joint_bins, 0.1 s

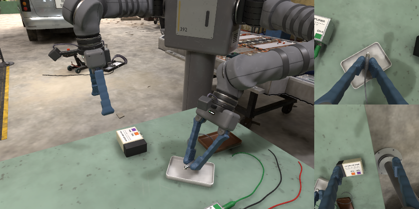R joints 91 11 -89 60 -122 113 -137, 632 -45 137, -7 4 -100, -52 -85 0, 124. L joints 82 56 -97 103 -131 61 -161, 622 259 37, 47 -18 -87, -36 -93 0, 9. Camera 1050 423 438, -75 -48 -46, -55 84 1

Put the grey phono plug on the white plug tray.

128 128 128 128 128 128 128 255 127 128 128 127 127 127 128 0
